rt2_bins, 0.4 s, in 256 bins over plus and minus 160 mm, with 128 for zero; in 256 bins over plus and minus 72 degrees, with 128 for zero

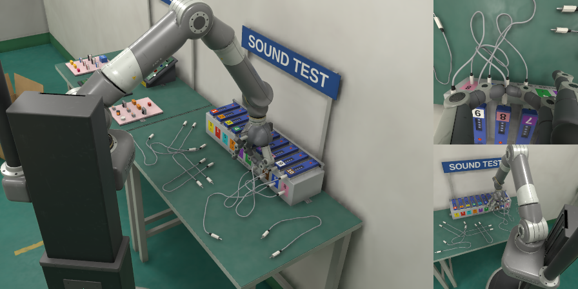R 369 -485 911, -6 -7 -100, 76 64 -9, 0, tips 0 -14 158, 30 101 174, 0 10 160, -30 106 171. Base. Camera -973 -443 1912, 82 7 -57, 9 -100 1

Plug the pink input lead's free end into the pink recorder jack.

0 130 127 131 124 125 134 255 128 128 128 128 128 128 128 128 128 128 128 128 128 128 128
